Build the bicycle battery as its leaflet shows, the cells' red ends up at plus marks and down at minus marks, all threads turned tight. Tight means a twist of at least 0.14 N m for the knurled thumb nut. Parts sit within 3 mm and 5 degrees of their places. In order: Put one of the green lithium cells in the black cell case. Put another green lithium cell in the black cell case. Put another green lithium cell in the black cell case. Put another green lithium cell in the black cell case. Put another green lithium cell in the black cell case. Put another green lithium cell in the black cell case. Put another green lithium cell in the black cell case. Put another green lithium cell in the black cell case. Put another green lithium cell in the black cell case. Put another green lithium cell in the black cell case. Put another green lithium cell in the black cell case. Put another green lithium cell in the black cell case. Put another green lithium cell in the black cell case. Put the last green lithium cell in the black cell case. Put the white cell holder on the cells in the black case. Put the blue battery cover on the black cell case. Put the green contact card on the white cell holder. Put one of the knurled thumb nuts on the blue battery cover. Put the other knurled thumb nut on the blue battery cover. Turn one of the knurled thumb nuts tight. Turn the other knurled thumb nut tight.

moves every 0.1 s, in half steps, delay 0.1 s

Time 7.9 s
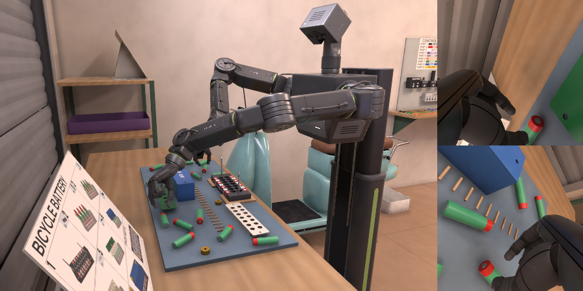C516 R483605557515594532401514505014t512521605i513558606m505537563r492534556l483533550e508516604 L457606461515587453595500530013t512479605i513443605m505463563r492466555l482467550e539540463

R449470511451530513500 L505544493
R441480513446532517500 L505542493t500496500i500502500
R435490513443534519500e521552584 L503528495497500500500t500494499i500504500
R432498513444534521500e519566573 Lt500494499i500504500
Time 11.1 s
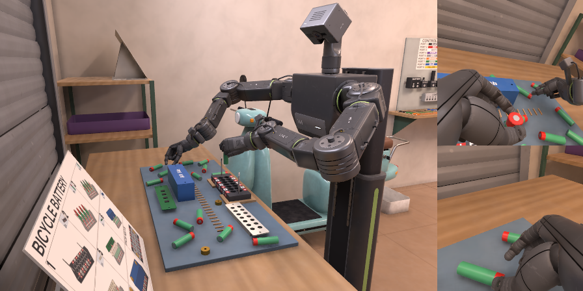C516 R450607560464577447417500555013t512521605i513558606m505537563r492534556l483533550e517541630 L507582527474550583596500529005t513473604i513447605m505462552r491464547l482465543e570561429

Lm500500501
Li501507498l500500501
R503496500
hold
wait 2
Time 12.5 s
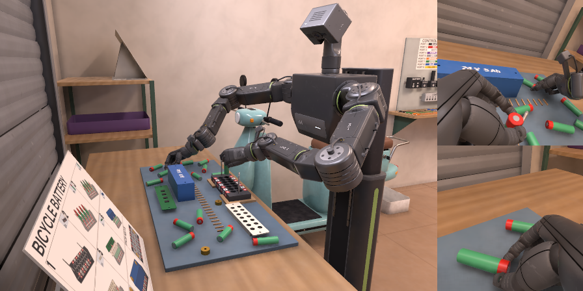C516 R449614558464576446417500555007t513526606i513553606m505537563r492534556l483533550e516547628 L507594528474551582596502529006t513473604i513447605m505462553r491464547l481465543e573569431

Rt501514495i502487495m500500497r500500497l500500498 L502534499t500498500i500502500e507514505
Rt502520492i503482492 L500530500t500501500i500499500
Rm500500497r500500497l501500498 L503520500
R503494500t502520492i503482493m500500497l501500498 L503508500497500500500t501502500i500498500
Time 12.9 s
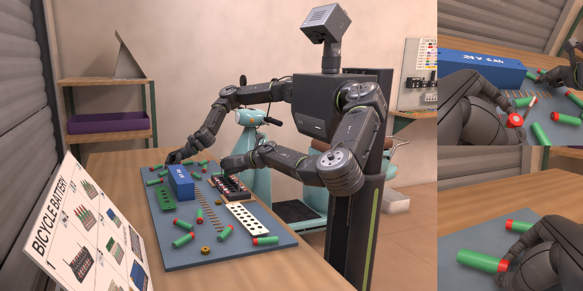C516 R449614558464576446417500555005t513527605i513552605m505537560r492534553l483533548e516547628 L507600528474551582596502529008t512475604i513445606m505462553r491464547l481465543e574572432

R504468499502498499500t502519493r500500498 L503496500i500498500
R505434496506492498500m500500497r500500498l500500498 L502486499t500502500
R512400487513474494500 L501458492494502500500t500502500m500500502r500500501l500500501
R523382475522458489500m500500497r500500498l500500498e508420519 L502430480485506497500t500502500i500499500m500501505r500501504l501502503e489470491
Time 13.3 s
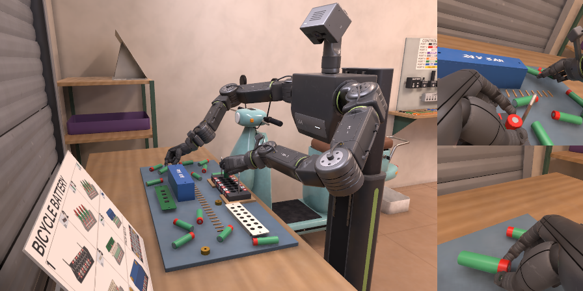C516 R450605558468579447414499551005t512527605i513552605m505537556r492534551l483533546e517543630 L507598527474553581596502529011t513477604i513443606m505462554r491464548l481465544e573570431

R534386463528444487500e505414509 L500416453466514494500t500502500m500502504r500501503l501501503e474370459
R545402454534436487500m500500498r500501498l500501498e502422499 L502424425448522491500m500500502r500502505l501502503
R550424447536434490500e497430487 L499444396435524492500m500501503r500501504l501501503
R554440444537432495500e492438475 L498468383431524493500m500501503r500501504
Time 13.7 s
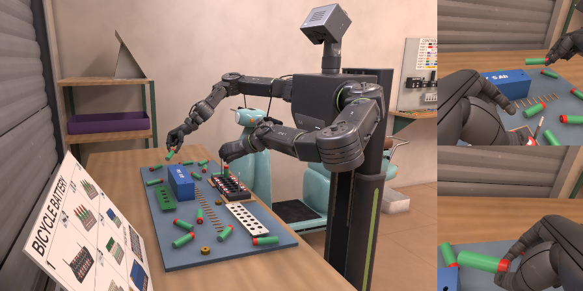C516 R457588551491589456402499518005t512527605i513552605m505537554r492534548l482534544e518529631 L507586516484573567598505518013t513478604i513442606m505463558r491466553l482467548e571546424

R557452441537434497500m500501499r499501499l500501499e489444468 L500488379430526494500m500501503r500500502
R559458440537434500500e487450463 L500502377429526497500m500500502l500500501
R560466441536434506500e486456459 L501514374429526503500l500500501
R562472440536434509500e487458456 L501524374429524505500m500499501
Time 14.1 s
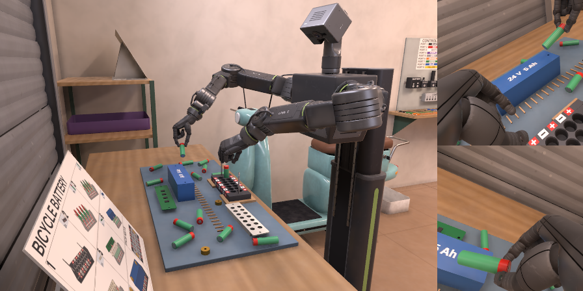C516 R467581541505597477402499478005t512527605i513552605m505538553r491535548l482535543e516520625 L507586494493594533600507501012t513478604i513442606m505464561r492466555l482467549e577529420

R562478440534434513500r500501499e487462453 L502532375430524510500m500499501
R565482440533434514500e487464451 L502538375429524512500
R565486440531434518500e488468452 L503542377429526515500
R566486442528434521500e490470451 L505546378432526518500
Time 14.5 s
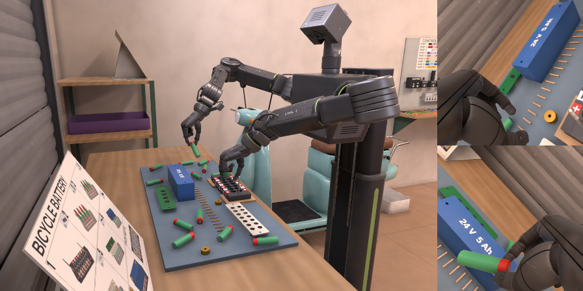C516 R478578532501600499419500441005t512527605i513552605m505538553r491536547l482535543e514513617 L507593471488599494598511482013t513478604i513442606m505464562r492466555l482467550e584526417

R567490440526434525500e491472450 L507552381434526521500e547540478
R569492442523434528500e493474448 L505556385435524526500e553556479
R569496442520434530500e493478451 L506556398438522529500
R569500445516436531500e494482453 L507554415442520528500
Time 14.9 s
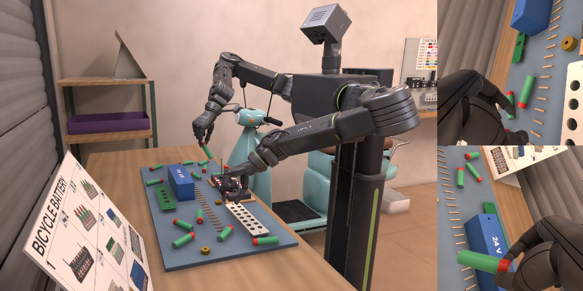C516 R489577521482598511449500414005t512527605i513552605m505538553r491536547l482535543e512508608 L507602450471587460592514462013t513478604i513442606m505464562r491466555l482467550e593534414

R567502449514436532500 L507538450461514519500e526540494
R567504449510436533500
R567504452508434535500
R567508452504434536500 L501498502
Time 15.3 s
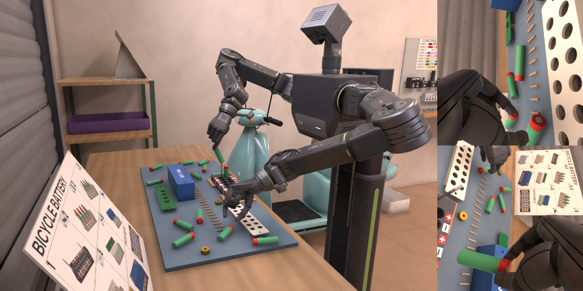C516 R500577512458591506485500401005t512527605i513552605m505538553r491536547l482535543e511506600 L508606442461576448588514455013t513478604i513442606m505464562r491466555l482467550e596539413

R563510454498434535500
R562512456496436535500
R559514458493434535500
R556516461490434535500e486536486
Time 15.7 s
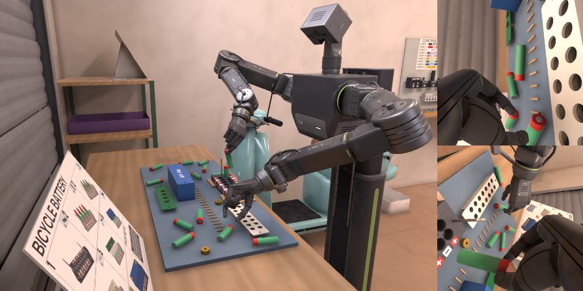C516 R510579503441579485525501403005t512527605i513552605m505538553r491536547l482535543e509510596 L507606442461576448588514455013t513478604i513442606m505464562r491466555l482467550e596539413

R548520467484434534500e484548500
R542522475483438530500e485556510
R527518488487456519500e489546515
R513508497492478509500
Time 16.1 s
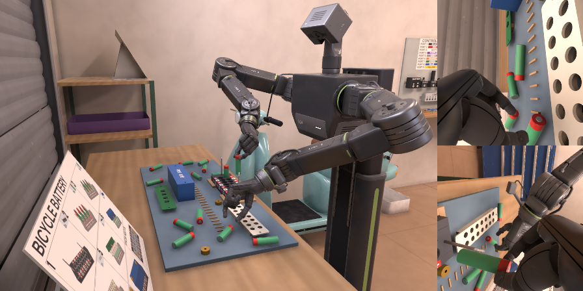C516 R517582496438565457558501419005t512527605i513552605m505538553r491536547l482535543e507518596 L507606442461576448588514455013t513478604i513442606m505464562r491466555l482467550e596539413

hold
hold
hold
hold
hold
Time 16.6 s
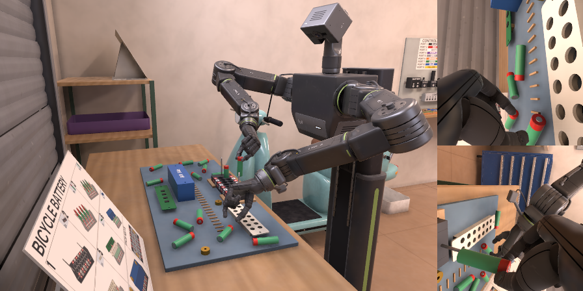C516 R517582496439564454560500420005t512527605i513552605m505538553r491536547l482535543e507519597 L507606442461576448588514455013t513478604i513442606m505464562r491466555l482467550e596539413

R500500503 L501498504
hold
R501500504 L501498504
hold
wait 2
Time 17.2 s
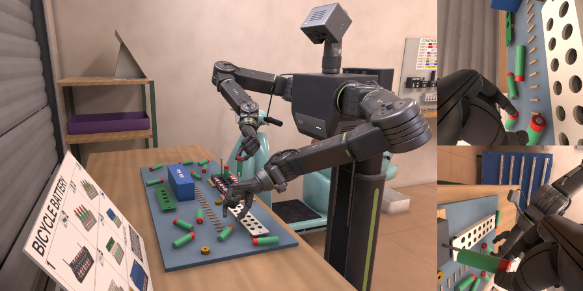C516 R517582496439564454560500420005t512527605i513552605m505538553r491536547l482535543e507519597 L507606443461576448588514455013t513478604i513442606m505464562r491466555l482467550e596539413

R501508502500500497500
R500518503500500494500
R500532503
R500544503
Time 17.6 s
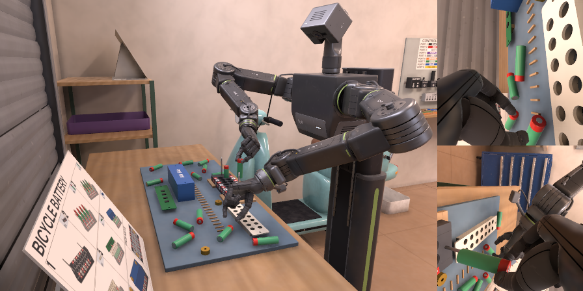C516 R517585496440566454560499420005t512527605i513552605m505538553r491536547l482535543e506522597 L507606443461576448588514455013t513478604i513442606m505464562r491466555l482467550e596539413

R501552502
R503552503
R503542503t503520493
R503530503
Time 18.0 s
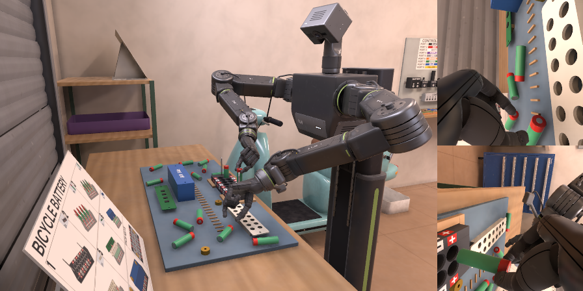C516 R517594496440566454560499420005t513527605i513552605m505538553r491536547l482535543e505531597 L507606443461576448588514455013t513478604i513442606m505464562r491466555l482467550e596539413

hold
hold
R501500502
hold
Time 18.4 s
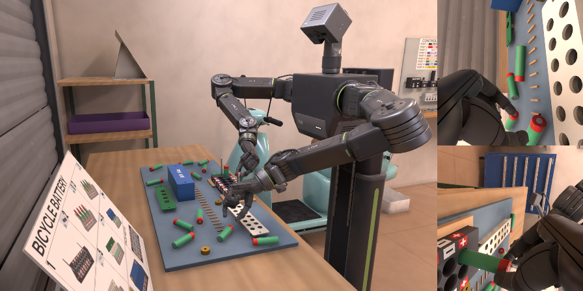C516 R517596496440566454560499420005t513527605i513552605m505538553r491536547l482535543e505533597 L507606443461576448588514455013t513478604i513442606m505464562r491466555l482467550e596539413

hold
R503506503 L499514498498502501500
R503514503t502515495i502486495 L497530497
R501520502t501505499i501495499 L496542495
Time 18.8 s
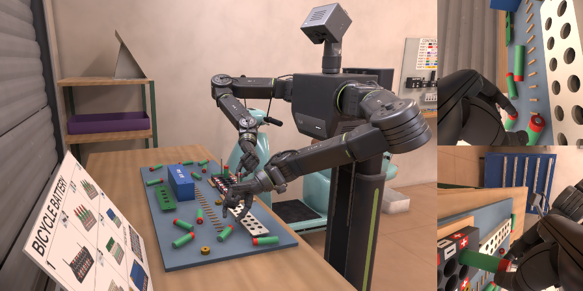C516 R517597496440566454560499420006t513527605i513552605m505538553r491536547l482535543e505534597 L507608442460576448588514454013t513478604i513442606m505464562r491466555l482467550e595540413

R501520502t500499500i500501500 L496540495t500498501i500504500
R501514502t500499500i500501500 L497526497t500496501i500506500
R501504502502500499500t500499500i500502500 L500512500497500500500t499495500i500506500
R501496502t500498500i500502500 L501502502t500494500i500506500
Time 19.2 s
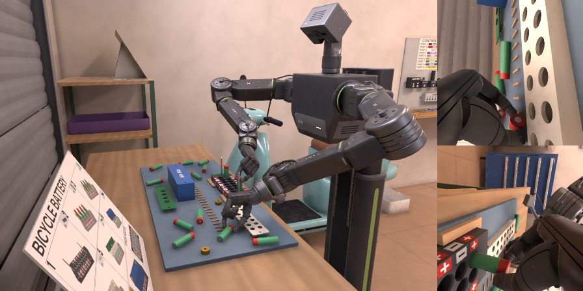C516 R517600496440566454560499420009t513525605i513555606m505538553r491536547l482535543e505537597 L506614442460575448588514454008t512476605i513447606m505464562r491466555l482467550e594543414

R500490503502502499500 L500500500500500500500t501497499i500502499
R497478505504512492500t500496500i500503500m500500502r500499502l500499502 L500500500t502492498i502509497
R494468508510524481500i500502500m500499506r500498505l500499504e501442486 L500500500500500500500t502485495i502515494m500500497r500500498l500500498
R486466514514536467500m500498506r500500504 Lt503481493i504519492
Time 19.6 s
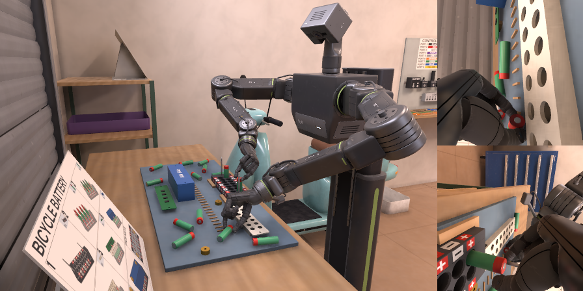C516 R517597497441570460555498417014t513522605i513557606m505537555r492535549l482534545e505532596 L506614441460575448588514454006t512474605i513448605m505463562r492466555l482467549e594543414

R480474520518546459500m500499506r500500502 L503496503503500497500i503518493r500500497l501500498
R474482528515550453500m500500504r500500502l501499503 L503476513514498491500m500500497l501499498
R469488534514552452500m500500502 L503450529526496484500t502483494r500500498
R465490540510552450500m500500501 L504418557540496476500t501488497i502513496m500500497r500500498l500500498
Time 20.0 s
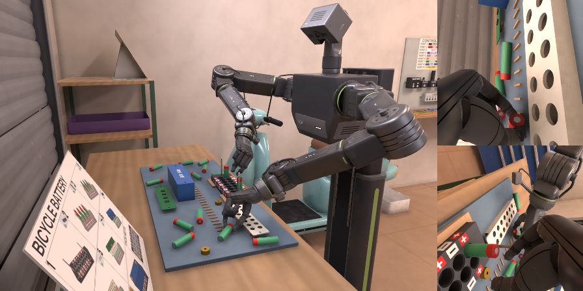C516 R513594502454587482528496404014t513521605i513558606m505536561r492534553l482533548e506522595 L506611443464580452589513456005t512474604i513449605m506463558r492466552l483467546e594540413

R462490542504552449500m500500501r500500502l500500501 L507402583554494470500t501490497i502511496r500500498l500500498
R459494545499552449500l500500501e511480538 L509398600561494467500t501487496i502513495m500500497r500500498e480422507
R458496549496552449500l500500501 L509400607564494464500t502485495i503515495r500500498l500499498
R454498552491552450500r500500501 L509406610567494464500t502483494i503516494m500500498r500499498
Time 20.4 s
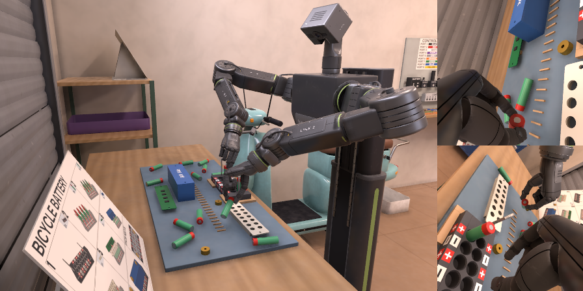C516 R506594510480598494495493400014t513521605i513558606m505536562r492534554l482533550e508518602 L508595459482597482592510463005t512474604i513449605m506463554r492466549l482466544e592528414

R454500557487552451500 L510412612568494466500t502481493i503518493m500499498
R451502560481552453500r500499501 L510420612568494469500t502482494r500499499l500499499
R449506567480552454500 L510428612569494470500r500499499
R444508571475552455500 L510440612569494470500e471490512
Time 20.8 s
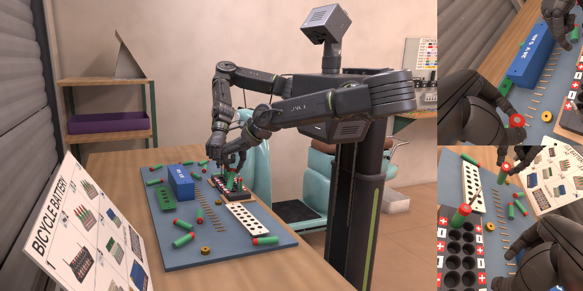C516 R498594519507599486462490408014t513521605i513558606m505536562r492534556l482533550e510521614 L510581479501598521595506470006t512474604i513449605m506462553r492465548l482465543e588522416

R443512575472552458500e531550589 L512452610570494472500
R439516583468552462500e538566591 L511474606570494475500
R432522594465552464500e546570592 L510498599569494476500
R425530603463550468500e552572587 L509532576559494479500
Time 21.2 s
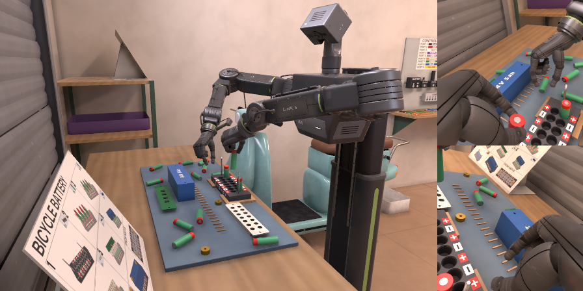C516 R488596533524590464433488427014t513521605i513558606m505536562r492533556l482533550e517530630 L512575499514580559597502475006t512474604i513449605m506462553r492465547l482465543e583524418

R422538606462548474500 L507556552547494484500
R431548595469538482500 L506548526529496491500
R445552578477528488500 L503528510
R469538547488516495500 Lt501485495i502515494r500499499
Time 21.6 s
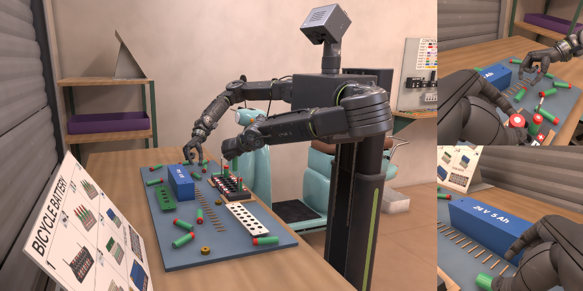C516 R475604548524578442416486448014t513521605i513558606m505536562r492533556l482533550e526545641 L513582506517565574597500477006t512474604i513449605m506462553r492465547l482465543e580535418

R487520522 Lt501490497i502510497
Lt500492498i501508498
R502500499500500500500
Lm500500501r500500501
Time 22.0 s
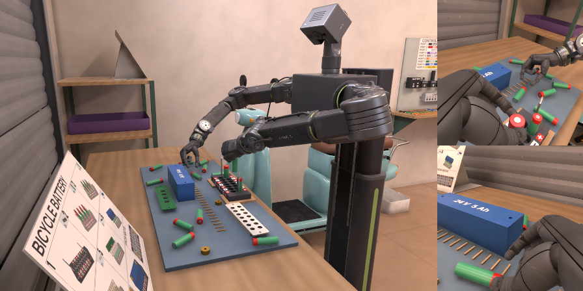C516 R473606551522576439414486451014t513521605i513558606m505536562r492533556l482533550e528549642 L513582506517564575597500477006t512475604i513448606m506462552r492464547l482465543e580535418

Lt501491498
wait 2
R505498496 L504498499
hold
R505498496
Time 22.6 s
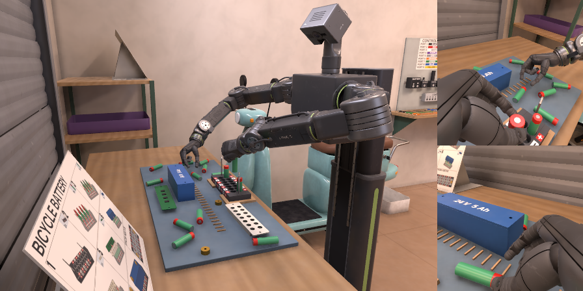C516 R473606551523576439414486451014t513521605i513558606m505536562r492533556l482533550e527549642 L513582506517564575597500477006t512474605i513448606m506462553r492464548l482465543e580535418

hold
hold
hold
R505514496 L503508500497500500500
R505530493 L504518499
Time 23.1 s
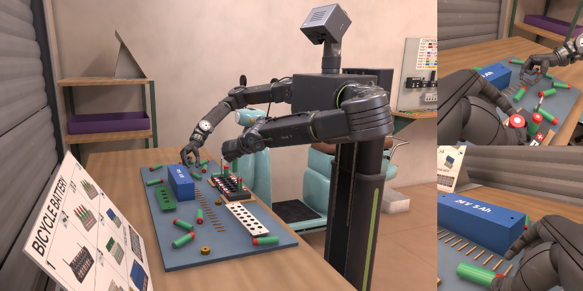C516 R473606551523576439414486451014t513521605i513558606m505536562r492533556l482533550e527549642 L513582506517564575597500477006t512474605i513448606m506462553r492464548l482465543e580535418

R505540490 L503532497
R504538492t500504500i500496500 L502544499498500501500
R505526493t500507500i500494500 L503552500
R503512497497500500500i500494500 L503552500
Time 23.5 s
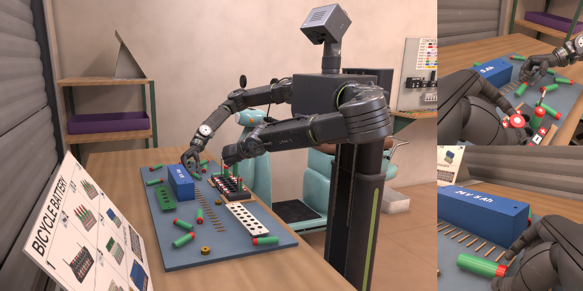C516 R474613549523576439414486451011t513523605i513556606m505536562r492533556l482533550e527553640 L513588506517565574597500477006t512474605i513448606m506462553r492464548l482465543e579538418

Rt500507500i501494500 L503546500
R503500500500500500500t500505498i501494498 L503538500t501493498i501507498
Rt500512496i502488496m500500498r500500498l500501499 L502534499t500498499i500502499
Rt501518493i503482493m500500497l501500498 L502530499t500501500i500499500
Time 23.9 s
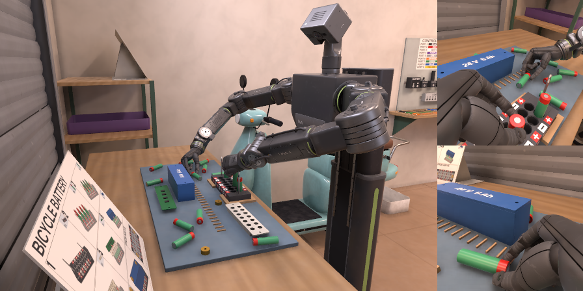C516 R474614549523575438414486451006t514526605i513553606m505536562r492533556l482533550e527554640 L513596506517566574597500477007t511475605i513448606m506462553r492464548l482465543e578543419

R502500499t500514495i502487495r500500497l501500498 L502518499t500501500i500499500
R502494499501500502500t499508497i500492497m500500497l501500498 L503506500497500500500t500502500i500498500
R503470497504496502500m500500497r500500498l500500498 L503496500t501502500i500498500
R506438495507490505500r500500498l500500498e488446502 L502488499t500502500
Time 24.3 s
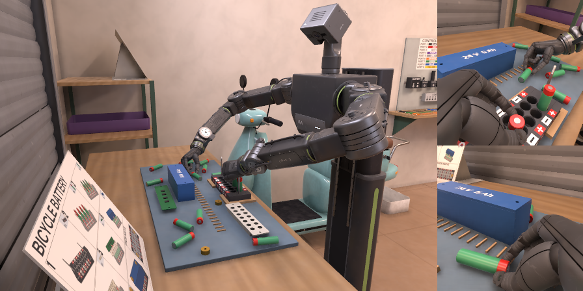C516 R474614549523576439414486451006t513526604i513552605m506536558r492533553l483533547e526553640 L513600506517566573597500477010t511477605i513446606m506462553r492464548l482465543e578544419

R514400488516478510500t501509498m500500497r500500498l500500498e486422502 L498464491494502502500t501503500i500496500m500501502r500501502l500501501
R520376480527466516500t502511497i502490497r500500498e485414497 L493442480484506506500t501502500m500501503l500502505
R530376470533456524500t502513496i502488496m500500497r500500498l500501498e480422488 L480436451467512510500t501501500i500498500m500501506r500503504l500501504
R536388465536450527500t502514496i502487496r500501498e480432480 L467446423452518514500m500501506e502442499
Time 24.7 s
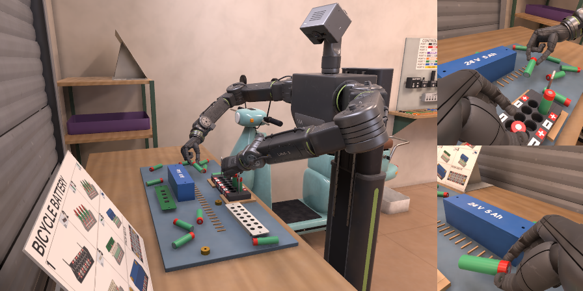C516 R476597547525583451423486438006t512526604i513552605m506536555r492533550l482533545e524539640 L512593503517571569597500475014t512480605i513442606m506463556r492465550l482467546e579537419

R543408461534448531500t502516495i502485495m500501498e475444471 L455468400442520518500m500500502r500502503l500500501e503454500
R545422460532446535500t503517494i503483494r500501499l500501499 L449488386440522522500m500500502r500500502l500500501e495466504
R546438458529446538500t503518494i503482493r500501499 L448506382440522522500r500500502l500500501e495478504
R547448460526446541500 L449514381441522523500r500499503l501501503e495482504
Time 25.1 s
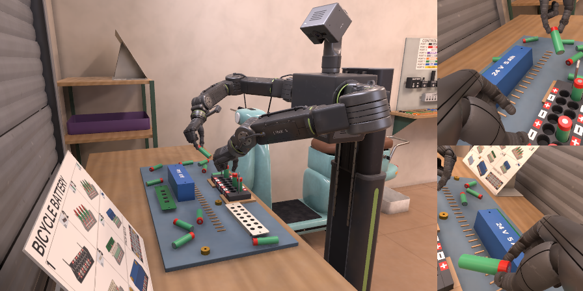C516 R483582541518595476448489415005t513527604i513552605m506537553r492534548l482534543e521529636 L504589485515591540593500464014t513480605i513442606m506464560r492467553l482467547e579530419

R550458460522446542500 L449522381441522526500m499500502
R550462460519446544500t502515495i503485495r499501499 L450528382444522529500
R551470462515446545500t501510497i502490497 L450532382443522532500m500499501
R550476463510446546500t501508498i501492498 L453540383445522534500
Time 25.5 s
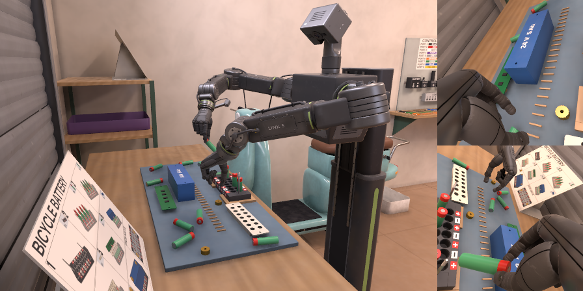C516 R490575535497600492481492402005t513527604i513552605m506537553r491535547l482535543e518524631 L494593463503600506588500452014t513480605i513442606m505464562r492466556l482468550e578530419

R551484465506446547500 L454544384446522535500e496512501
R550488466500446547500 L455550388446522535500
R550494466497446547500 L460548403450520537500
R549500469493446545500t501509497i502490497e494498490 L470546424456518535500
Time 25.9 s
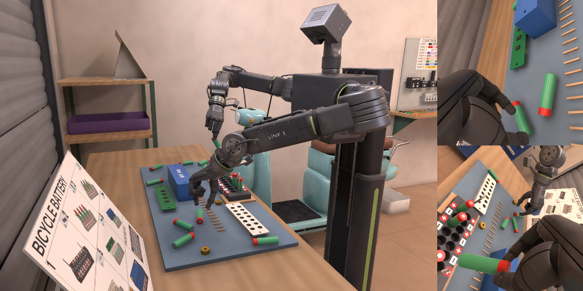C516 R498572528471595490516495401006t513527605i513553606m506537553r491536547l482535543e516523628 L485601442482595475580500440014t513480605i513442606m506463562r492466556l482468550e578533419

R548506470489446546500t501511496i502489496 L484534453470512523500
R546512471485448544500t501513496i502487495
R543522474481448542500t501514496i502485495r500501500 L500506494
R542532478478448542500t501516494i502484494
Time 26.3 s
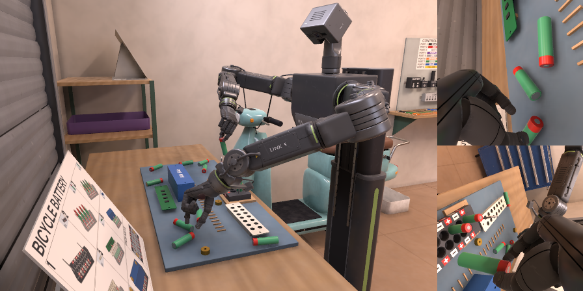C516 R505573522452583472548498412006t513527604i513552605m506537553r491536547l482535543e516525627 L482606433468587462576500435014t513480605i513442606m506463562r492466556l482468550e578535419

R534546482476450536500t501518494i503483494
R527554488478458529500
R515542493484472519500
R509524498t501514495i502485494
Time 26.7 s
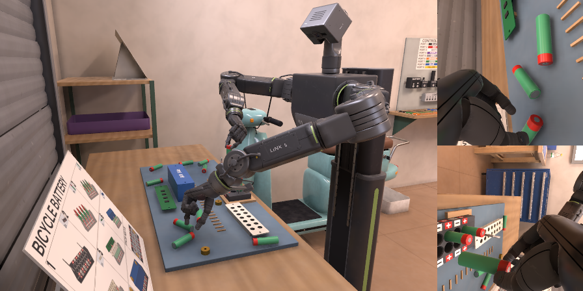C516 R510580518448567447571500429005t513527604i513552605m506537553r491536547l482535543e516532629 L482606433468587462576500435014t513480605i513442606m506463562r492466556l482468550e578535419

Rt501509498i502490497r500500499
Rt500507498i501491497
Ri501492498
Rr500500501
